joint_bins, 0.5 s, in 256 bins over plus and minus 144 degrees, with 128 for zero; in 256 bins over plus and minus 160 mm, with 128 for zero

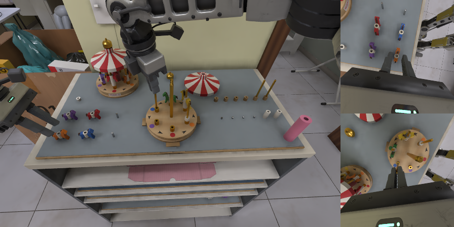R joints 106 -2 -108 69 -76 84 127, 483 33 134, 9 -14 -99, -86 -52 0, 5. L joints 89 77 -101 99 -63 69 -76, 404 316 68, 1 -50 -87, -100 -1 0, 26. Torso joints 439. Base. Head -2 48. Camera 119 -2 431, 67 -2 -74, -3 -100 0

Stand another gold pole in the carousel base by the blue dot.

127 128 127 128 127 127 128 1 125 127 127 127 128 125 127 60 128 128 128 128 128 128
